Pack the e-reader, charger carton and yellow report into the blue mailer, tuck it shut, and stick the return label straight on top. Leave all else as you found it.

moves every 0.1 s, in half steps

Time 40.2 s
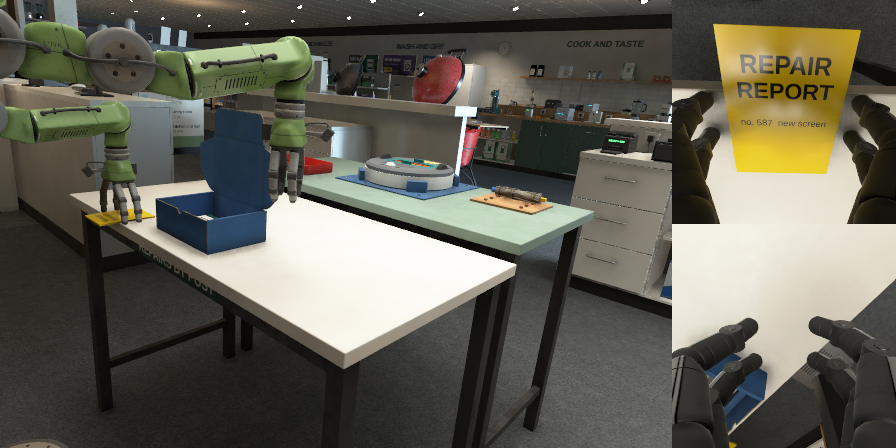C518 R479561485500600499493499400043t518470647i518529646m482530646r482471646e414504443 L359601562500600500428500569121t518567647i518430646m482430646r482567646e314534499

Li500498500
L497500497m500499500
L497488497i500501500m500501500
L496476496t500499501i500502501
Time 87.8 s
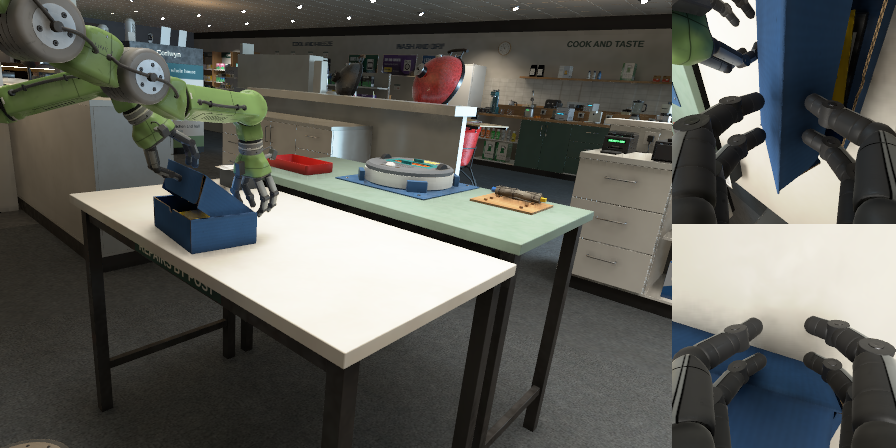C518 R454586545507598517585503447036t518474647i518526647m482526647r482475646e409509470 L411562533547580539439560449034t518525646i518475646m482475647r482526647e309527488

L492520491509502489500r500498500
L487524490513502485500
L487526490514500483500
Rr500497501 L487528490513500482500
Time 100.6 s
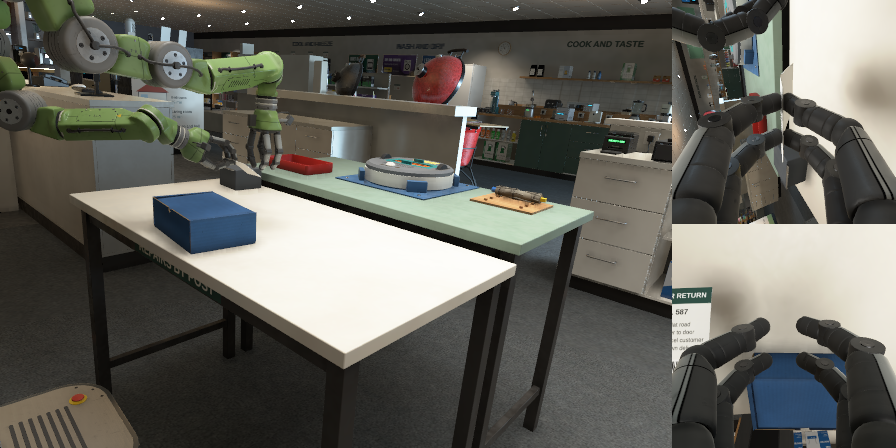C518 R454563578498600499566500425022t518481646i518519647m482519646r482481647e405503519 L427564588569540560469591474000t518503647i518492646m482493646r482505645e307535548

L539502382
L535500390
L521500431
L505500476
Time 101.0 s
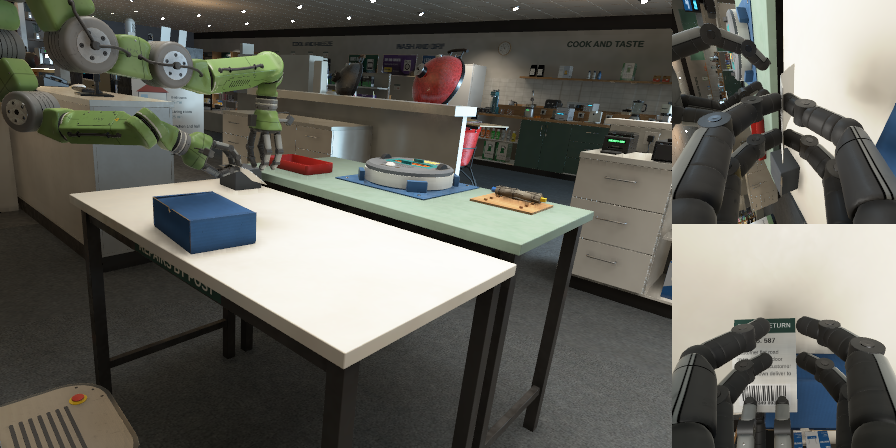C518 R454563578498600499566500425022t518481646i518519647m482519646r482481647e405503519 L434565567569540560469591474000t518503647i518492646m482493646r482505645e316535545

Lt500491495i500514493r500492496
L496498502
B499500500
B492498499
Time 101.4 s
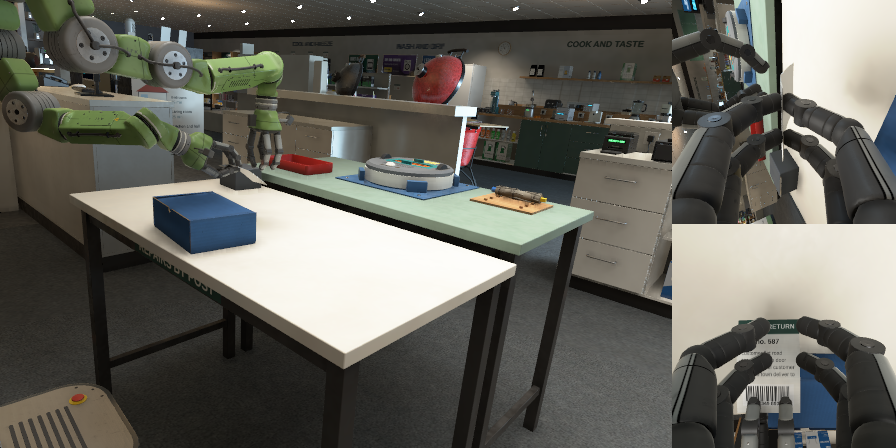C518 R454563578498600499566500425022t518481646i518519647m482519646r482481647e405503519 L434565567569541560469591473000t518503646i518492646m482493646r482505645e316535545

B479494497
B464489495
B452486493
B446484492
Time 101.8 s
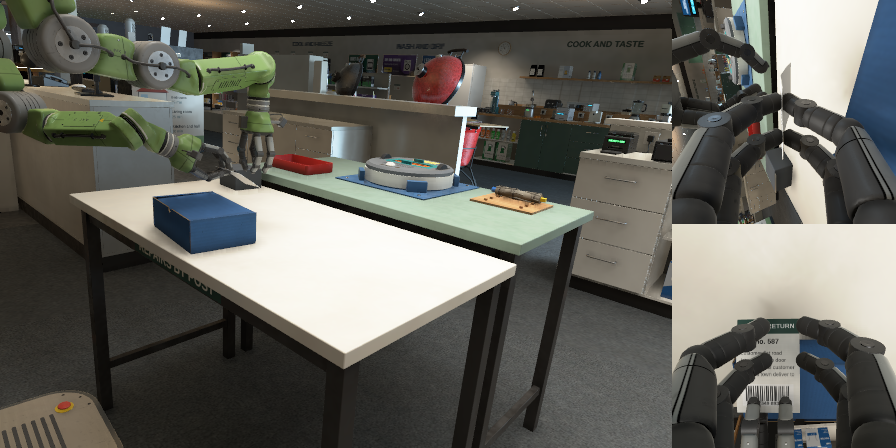C518 R448564565498600498565500424022t518481646i518519647m482519646r482481647e398503506 L428565555569541559469591473000t518503646i518492646m482493646r482505645e308535534

B444484492
B448485493
B457488494
B471491495
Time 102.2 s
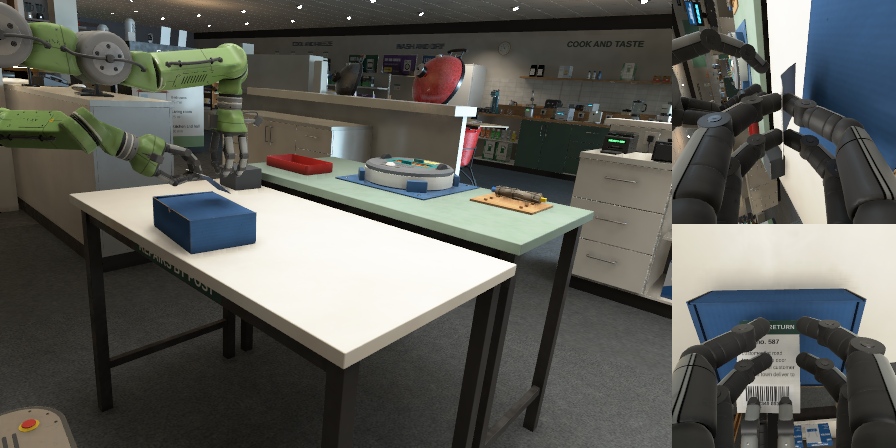C518 R436562541499600499563500422022t518481646i518519647m482519646r482481647e386503486 L416564531571540558468592475000t518503646i518492646m482493646r482505645e297535515

B486496497
hold
hold
Lr500493497
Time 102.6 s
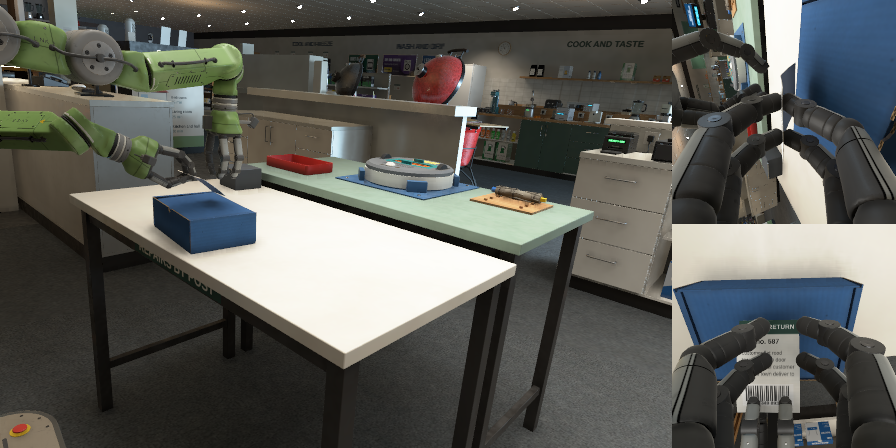C518 R435563539498600499563500422022t518481646i518519647m482519646r482481647e384503482 L415565529571541557468591474000t518503646i518492646m482493646r482505645e295535512

hold
hold
hold
hold
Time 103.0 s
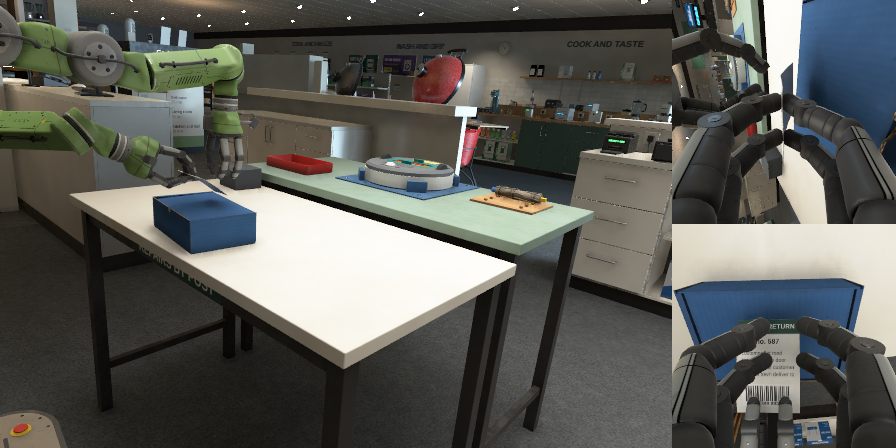C518 R434563538498600499563500422022t518481646i518519647m482519646r482481647e384503482 L415564529571541557468591475000t518503646i518492646m482494646r482506645e295535512

hold
hold
hold
R485516503 L499516502
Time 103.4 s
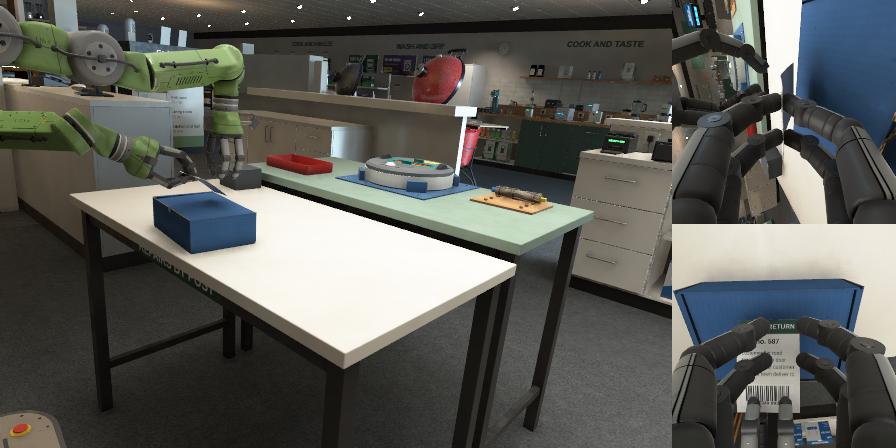C518 R435563539498600499563500422022t518481646i518519647m482519646r482481647e384503482 L415565529571541557468591474000t518503646i518492646m482494646r482506645e295535512

R471534507 L499530502
R469548506 L500534503499502502500
R473548504500500500500 L502530501
R480552499 L502522501496500502500
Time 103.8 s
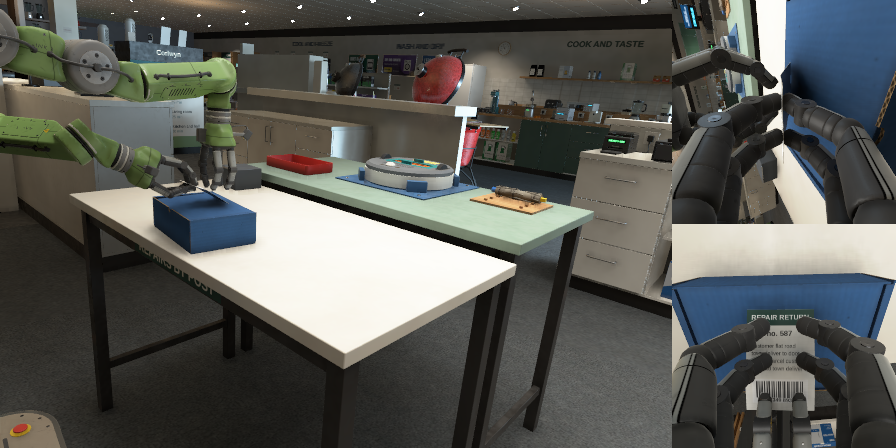C518 R429572540498600498563500422022t518481646i518519647m482519646r482481647e381507482 L415571529571542556467591474000t518503646i518492646m482494646r482506645e296536512

R487550494 L500514503496500505500
R492540494 L502508501
R495528496 L500504500499500502500
R494520495 L502506501499500502500
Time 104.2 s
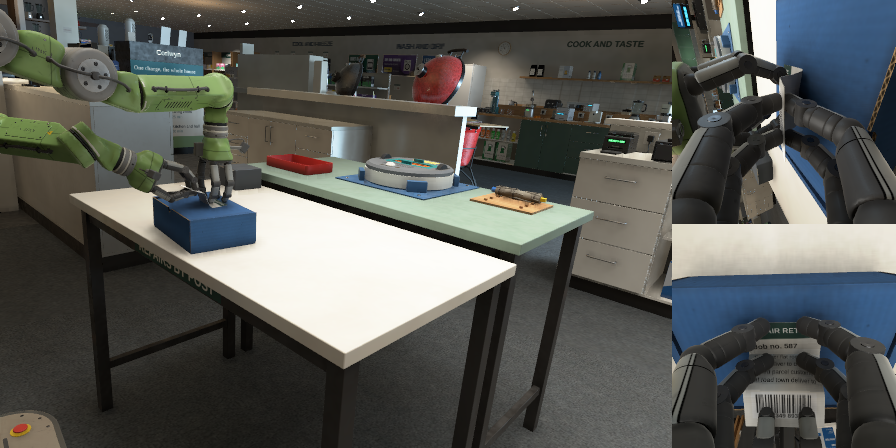C518 R429580540498600499562500422022t518481646i518519647m482519646r482483646e380510482 L416574530570544556465590472000t518504646i518492646m482494646r482506645e297536512

L503504503t500493497i500510496m500508497r500494498
Ri500501500 L500504503499500502500t500498499i500504499m500503499r500498499
Rr500497501 L499502502t500501500i500499500m500499500r500501500
R492510494499500502500 Li500498500m500499500
